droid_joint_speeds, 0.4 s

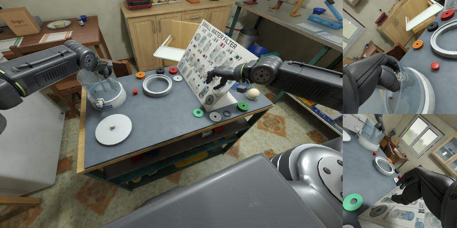R joints 92 99 -98 124 84 -30 2, 458 -354 160, 28 12 -95, 87 38 31, 25, tips 13 20 105, 18 58 105, 3 57 105, -10 58 102, -23 60 92. L joints 96 18 -106 62 81 -48 37, 693 60 136, -1 -2 -100, -96 27 0, 24, tips 14 -19 104, 20 -55 106, 6 -56 105, -9 -36 47, -18 -35 43. Torso joints 692. Base. Head -22 54. Camera 122 -28 533, 55 -22 -81, -37 -93 0

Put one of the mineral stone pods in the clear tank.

[0.00, 0.00, 0.00, 0.00, 0.00, 0.00, 0.00, 0.69, 0.000, 0.000, 0.000, 0.000, 0.000, 0.000, 0.000, 0.000, 0.000, 0.000, 0.000, 0.000, 0.000, 0.000, 0.000, -0.01, 0.00, 0.00, 0.00, -0.01, 0.00, 0.00, 0.89, 0.000, 0.000, 0.000, 0.000, 0.000, 0.000, 0.000, 0.000, 0.000, 0.000, 0.000, 0.000, 0.000, 0.000, 0.000, 0.000, 0.000, 0.000, 0.000, 0.00, 0.00]
